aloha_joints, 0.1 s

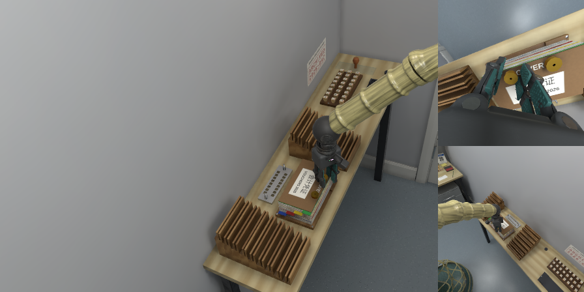R joints 148 7 11 105 -18 -45 57, 732 -176 105, 2 -2 -100, 61 79 0, 32. Torso joints 457. Base. Camera 367 791 1317, 46 -55 -70, -85 -49 -17
[2.587, 0.116, 0.200, 1.832, -0.321, -0.784, 0.992, 0.29, 0.457, 0.000, 0.000, 0.000]

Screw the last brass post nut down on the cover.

[2.566, 0.223, 0.281, 1.836, -0.474, -0.815, 0.653, 0.29, 0.457, 0.000, 0.000, 0.000]
